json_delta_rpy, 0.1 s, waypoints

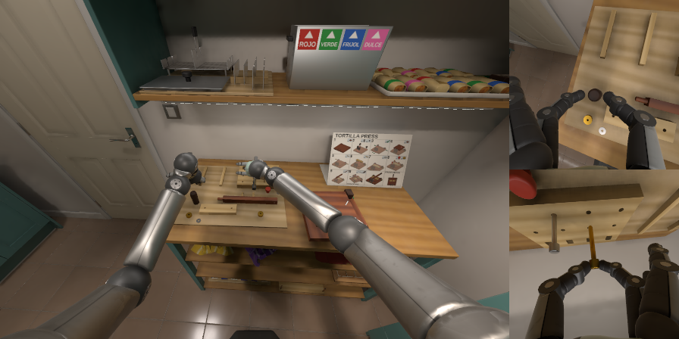R 812 4 142, 76 8 -64, -5 100 7, 9, tips 0 -13 144, 23 84 143, 0 13 146, -23 85 142. L 695 291 161, 46 25 -85, 15 -97 -20, 27, tips 0 23 145, 23 -102 129, 0 -22 147, -23 -101 131. Base. Head 0 41. Camera 141 1 727, 75 0 -66, 0 -100 0

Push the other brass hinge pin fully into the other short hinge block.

{"right": {"position": {"x": 0.5, "y": 0.0, "z": 54.6}, "rotation": {"roll": 0.2, "pitch": 0.1, "yaw": -0.4}, "grip": 0.00, "thumb": {"thumb_x": 0.0, "thumb_y": 24.4, "thumb_z": -13.8}, "index": {"index_x": 0.0, "index_y": -2.7, "index_z": 1.5}, "middle": {"middle_x": 0.0, "middle_y": -39.6, "middle_z": -26.4}, "ring": {"ring_x": 0.0, "ring_y": -1.2, "ring_z": 0.9}}, "left": {"position": {"x": -0.3, "y": -0.4, "z": 0.3}, "rotation": {"roll": 0.1, "pitch": 0.0, "yaw": -0.8}, "thumb": {"thumb_x": 0.0, "thumb_y": 1.3, "thumb_z": 0.5}, "index": {"index_x": 0.0, "index_y": 0.4, "index_z": 0.2}, "middle": {"middle_x": 0.0, "middle_y": -0.3, "middle_z": -0.1}, "ring": {"ring_x": 0.0, "ring_y": -2.9, "ring_z": -2.9}}, "base": {"forward": -0.1, "left": -0.3, "turn_left": 0.0}, "head": {"pan": -0.3, "tilt": 0.1}}
